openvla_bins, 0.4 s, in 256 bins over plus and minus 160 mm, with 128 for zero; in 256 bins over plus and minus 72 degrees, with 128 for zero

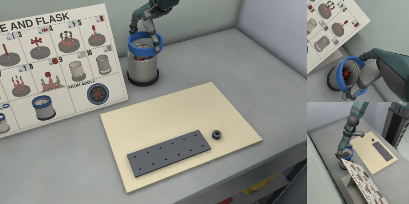R -29 -195 779, 0 70 71, -63 -55 55, 96, tips 15 -17 120, 21 105 124, 4 104 125. Base. Camera 573, -1 -70 -72

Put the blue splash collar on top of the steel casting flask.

121 131 138 128 128 128 244 128 128 128 128 128 128 128 128 128 128 128 128
